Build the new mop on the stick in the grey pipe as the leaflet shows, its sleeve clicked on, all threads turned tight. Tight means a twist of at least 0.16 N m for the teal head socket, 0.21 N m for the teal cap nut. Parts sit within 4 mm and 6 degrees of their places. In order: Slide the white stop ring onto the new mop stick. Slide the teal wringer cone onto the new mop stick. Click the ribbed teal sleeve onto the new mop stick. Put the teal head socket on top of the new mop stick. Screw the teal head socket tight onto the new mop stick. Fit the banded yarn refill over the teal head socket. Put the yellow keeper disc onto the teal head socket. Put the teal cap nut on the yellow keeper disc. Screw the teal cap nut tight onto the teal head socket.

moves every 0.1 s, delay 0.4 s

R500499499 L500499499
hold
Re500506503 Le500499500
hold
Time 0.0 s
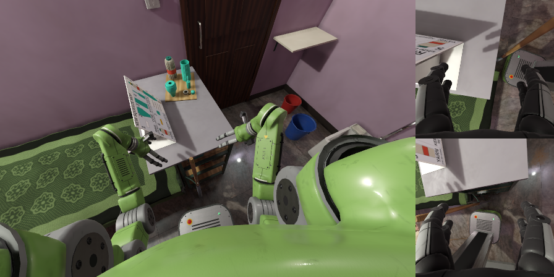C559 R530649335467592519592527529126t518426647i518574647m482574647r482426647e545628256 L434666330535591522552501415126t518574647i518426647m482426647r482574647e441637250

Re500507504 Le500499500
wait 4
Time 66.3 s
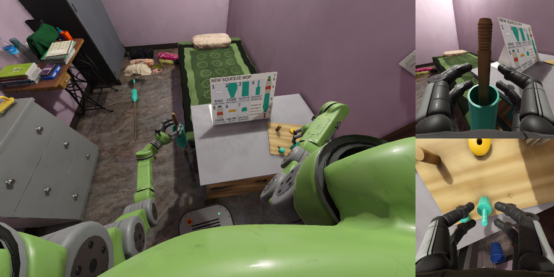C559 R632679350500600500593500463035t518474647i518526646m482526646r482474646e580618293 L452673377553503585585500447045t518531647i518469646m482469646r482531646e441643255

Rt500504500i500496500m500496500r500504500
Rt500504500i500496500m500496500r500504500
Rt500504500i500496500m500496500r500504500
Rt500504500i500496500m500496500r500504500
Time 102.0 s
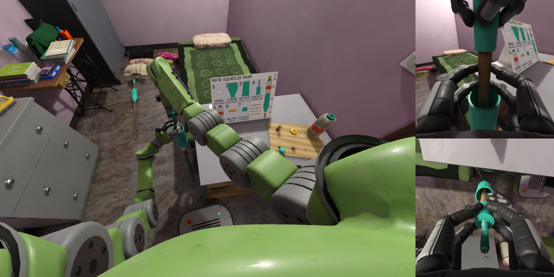C559 R453649377501600500527500404003t519491644i518509644m482511645r482488645e499596316 L453672377553504585585500447015t518515646i518483645m482483645r482515646e442643254

R502497499501552500500
R502497499501552500500
R502497499501552500500
R502497500500552500500
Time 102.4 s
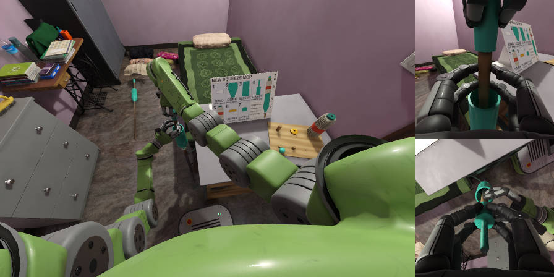C559 R453649377501600500466500406003t519491644i518509644m482511645r482488645e499597316 L453672377553504585585500447015t518515646i518483645m482483645r482515646e442643254

R502497500500552500500
R502497499501552500500
R502497499501552500500
R502497499501541500500
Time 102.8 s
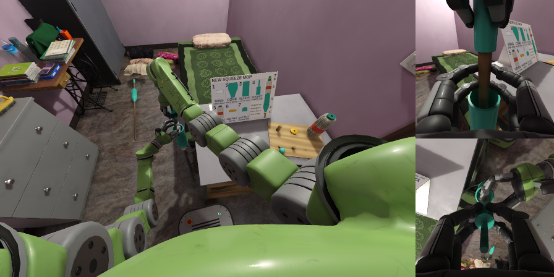C559 R453649377501600500412501453003t519491644i518509644m482511645r482488645e499598316 L453672377553504585585500447015t518515646i518483645m482483645r482515646e442643254

R502497499500522500500
hold
Li499548462m499548464r499454466
hold
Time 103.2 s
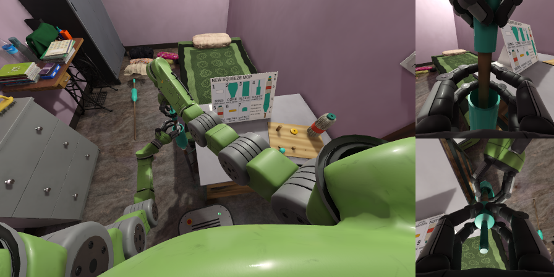C559 R453649377501600500402501522002t519491644i518509644m482511645r482488645e499598316 L453672377554504584584500446015t518515646i518483645m482483645r482515646e442643254

Rt500505498i500492496m500490496r500510496 Lt500483493i499529485m499528486r499473487
Rt500499500i500499500m500499500r500501500 Lt500499500i500501500m500501500r500499500
Ri500501500m500501500r500499500 Lt500501500i500499500m500499500r500501500
Rt500498500i500501500m500501500r500498500 Lt500501500i500499500m500499500r500501500
Rt500498500i500501500m500501500r500498500 Lt500501499i500499499m500499499r500501499
Rt500497500i500502500m500502500r500497500 Lt500502499i500498499m500498499r500501499
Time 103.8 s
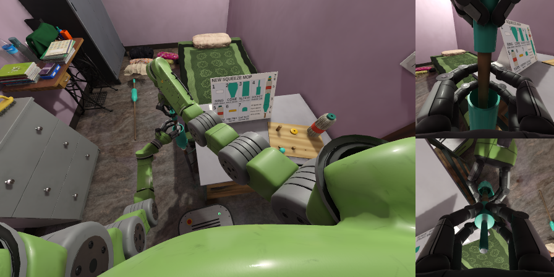C559 R453649377501600500405501532002t519490644i518509644m482511645r482488645e499598316 L453672376554504584584499446016t518514645i518483646m482482646r482514645e442643254

Rt499491501i500509500m500507500r500492500 Lt500510500i500491500m500491500r500510500
Rt499492502i500512501m500509500r500490501 Lt500514501i500488501m500489501r500516501
Rt499493502i500513501m500510500r500493501 Lt500511501i500491501m500492501r500513501
Ri500506501m500505501r500497501 Lm500496500r500507500
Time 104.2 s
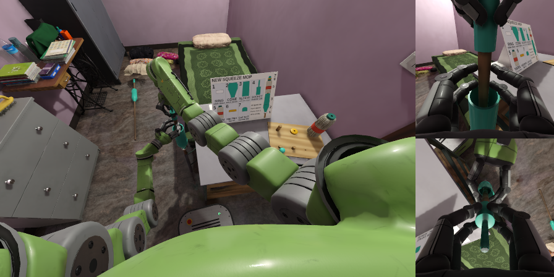C559 R453649378501600500405501532008t519488644i518512645m482514646r482486645e499597316 L453672376553504585585500447021t518517646i518480646m482480646r482517646e442643254

Rt500498501i500501501m500501501 Lr500501500
L501499499m500499500
Rt500499500
hold
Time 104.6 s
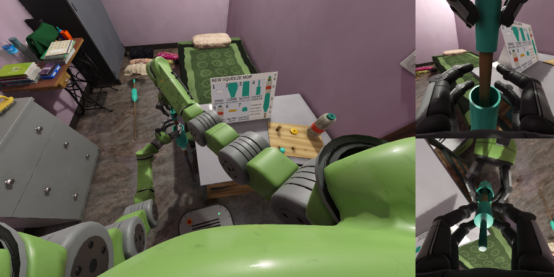C559 R453648378501600500405501533026t518480646i518522646m482522646r482478646e499597317 L453672377553504585585500447043t518530646i518470647m482471647r482530646e442643254

R502491498 L497499493
R502478498 L491499483
R502463499501501500500 L484499472
R503451498 L480499463
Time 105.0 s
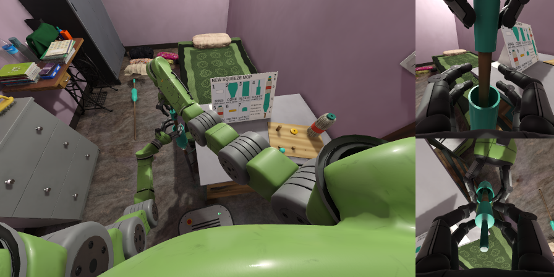C559 R453648378501600500405501533030t518478647i518523647m482524647r482477646e499597316 L453672377553504585585500447045t518531646i518469647m482469647r482531646e442643254

R511454497501500499500 L479499462
R524469495502500499500 L481498467
R534483494504501498500 L483499472
R543492494505502497500 L486499475
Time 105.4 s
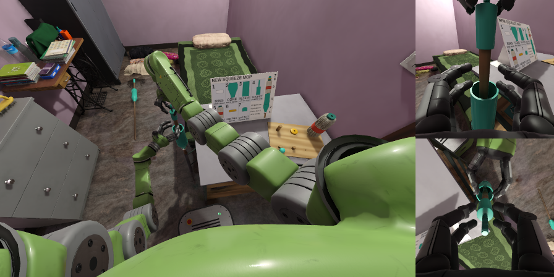C559 R453643378501600500405501533030t518477646i518523647m482523647r482477646e498595317 L450672372553504585585500447046t518531646i518469647m482469647r482531646e443644249

R553499492506502496500 L488500477
R562505490507502496500e536510471 L491498483e501500495
R565506489507501495500e538509468 L496499490e500501498
R566507490507502495500e537508467 Le499501502
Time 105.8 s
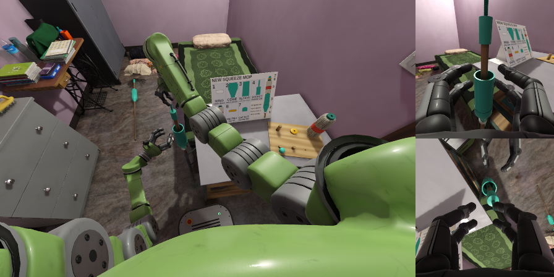C559 R461627377502600504406500534030t518477646i518523647m482523647r482477646e502594316 L441672357553504585585500447046t518531646i518469647m482469647r482531646e445646240

R566508490508502495500e536511468
R565508491508502495500e534516469
R565507491508502495500e530519470
R566508491508502495500
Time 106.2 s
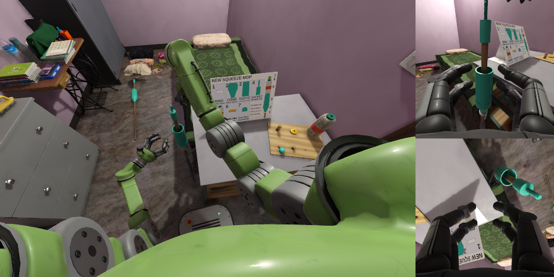C559 R483627374506599514407501536030t518477646i518523647m482523647r482477646e515598305 L436672350553504585585500447046t518531646i518469647m482469647r482531646e446646237

R565507490508502495500
R565507490508502495500
R566508490508502495500
R566508491508502496500
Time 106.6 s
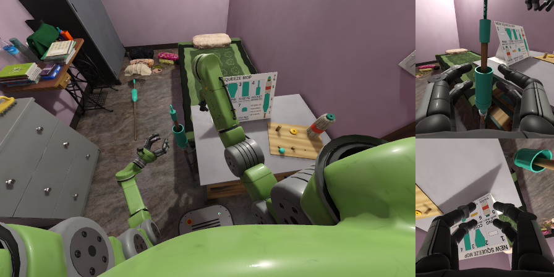C559 R509630371512596525408501538030t518477646i518523647m482523647r482477646e529605292 L436672350553504585585500447046t518531646i518469647m482469647r482531646e446646237

R565508491508502496500
R564507490509502496500
R564507490509502496500
R563507490509502496500
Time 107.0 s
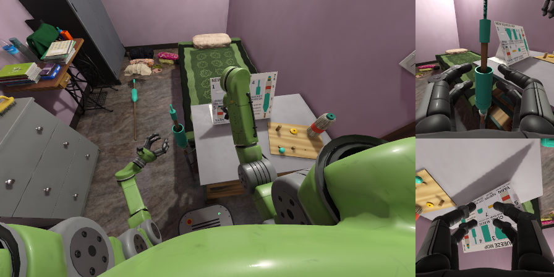C559 R532632368517592535409502540030t518477646i518523647m482523647r482477646e539614280 L436672350553504585585500447046t518531646i518469647m482469647r482531646e446646237

R560507491508502496500
R553506492507502496500
R541504493505502497500
R526502495504501498500
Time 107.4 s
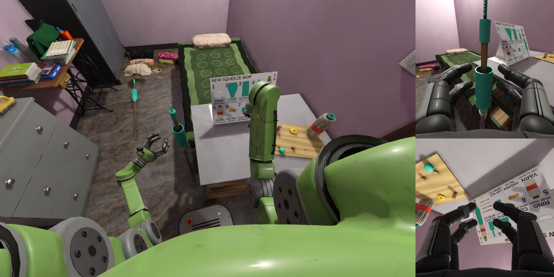C559 R559635365522586545409501543030t518477646i518523647m482523647r482477646e545622270 L436672350553504585585500447046t518531646i518469647m482469647r482531646e445646238

hold
hold
hold
R500500499
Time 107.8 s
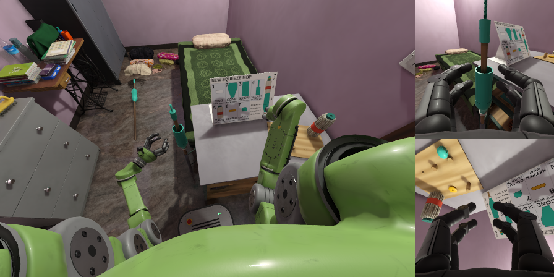C559 R583638362527580554411500545030t518477646i518523647m482523647r482477646e547627264 L436672351553504585585500447046t518531646i518469647m482469647r482531646e445646238

hold
hold
R501500499
hold
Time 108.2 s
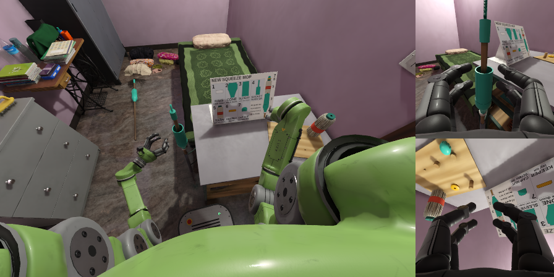C559 R586638361528578555411500545030t518477646i518523647m482523647r482477646e547628264 L436672351553504585585500447046t518531646i518469647m482469647r482531646e445646238

R501500499
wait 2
R500500499
B499494502
B497482505
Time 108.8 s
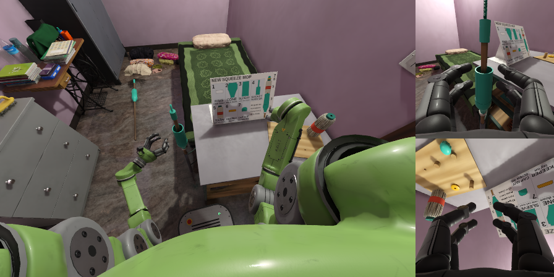C559 R587638361528578555411500545030t518477646i518523647m482523647r482477646e548628264 L436672351553504585585500447046t518531646i518469647m482469647r482531646e445646238

B496468509
B494456512
B493447515
B492442516
B492442516
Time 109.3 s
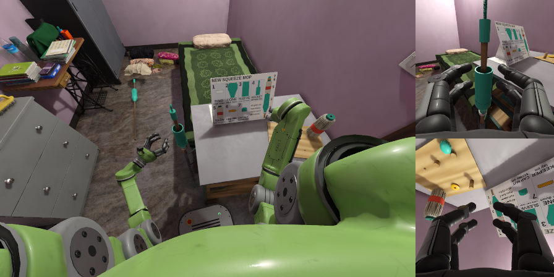C559 R588638361529578555411501545030t518477646i518523647m482523647r482477646e550628264 L437672351553504585585499447046t518531646i518469647m482469647r482531646e448646238

B493447515
B494455513
B496465510
B497478506
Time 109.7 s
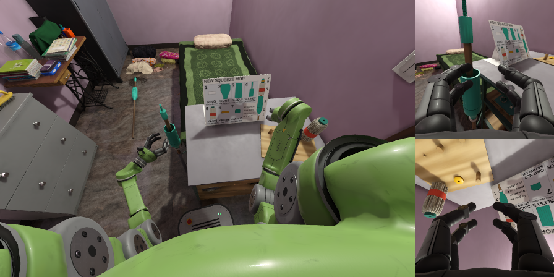C559 R587638361528578555411500545030t518477646i518523647m482523647r482477646e548628264 L436672351553504585585500447046t518531646i518469647m482469647r482531646e445646238

hold
L497500499
hold
hold
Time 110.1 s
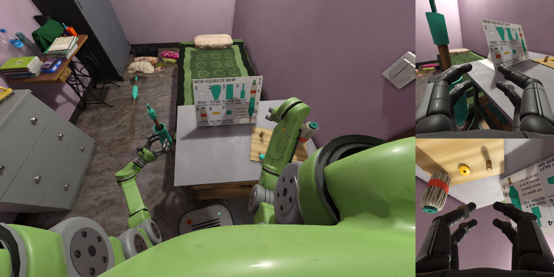C559 R586639361528579555411500545030t518477646i518523647m482523647r482477646e547628264 L435672351553504585585500447046t518531646i518469647m482469647r482531646e445646238

hold
hold
hold
hold
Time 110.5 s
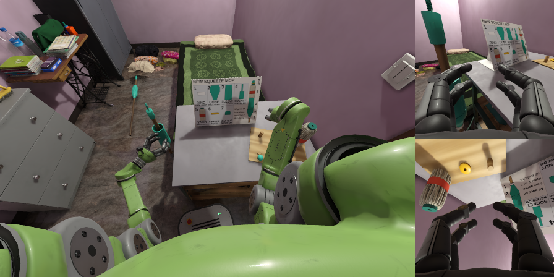C559 R586638361528578555411500545030t518477646i518523647m482523647r482477646e548628263 L435672351553504585585499447046t518531646i518469647m482469647r482531646e445646238

hold
hold
R511501497500503500500t500495500i500504500m500504500r500496500
R525505494500506500500t500490500i500510500m500509500r500490500
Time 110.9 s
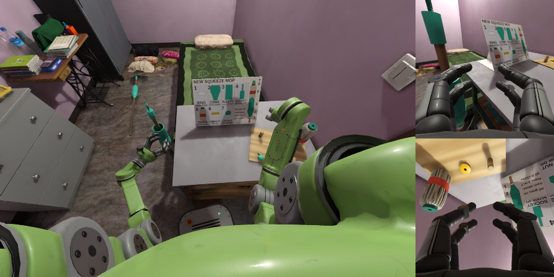C559 R587638361528578555411500545030t518477646i518523647m482523647r482477646e547628264 L436672351553504585585500447046t518531646i518469647m482469647r482531646e445646238

R540508491499509501500t500485500i500515500m500515500r500485500
R549510490499511501500t500483500i500517500m500517500r500482500
R555511489500512500500t500482500i500518500m500519500r500481500
R556512489500513499500t500485500i500517500m500517500r500483500
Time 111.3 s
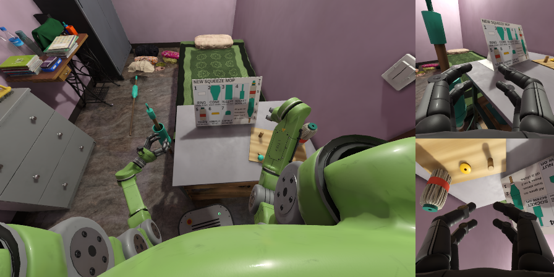C559 R588638361529578555411500546031t518476646i518524647m482524647r482477646e548628264 L436672351553504585585500447046t518531646i518469647m482469647r482531646e446646238

R555510489500513499500i500511500r500489500
R550510489500512499500
R540508491501510499500
R528505493501507499500t500499500
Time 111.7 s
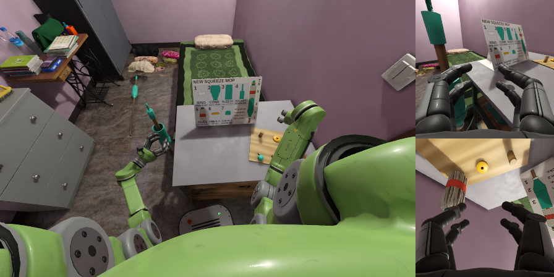C559 R607643357535579550419500558069t518457647i518542647m482542647r482458647e551629267 L436672351553504585585500447046t518531646i518469647m482469647r482531646e445646238

R514502496
R504499498500502499500
R500499499500501500500
R499499499
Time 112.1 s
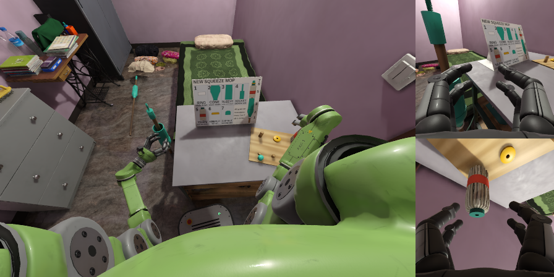C559 R627647353543579543429500570089t518448647i518552647m482553647r482447647e557629271 L436672351553504585585500447046t518531646i518469647m482469647r482531646e445646238

hold
hold
hold
hold
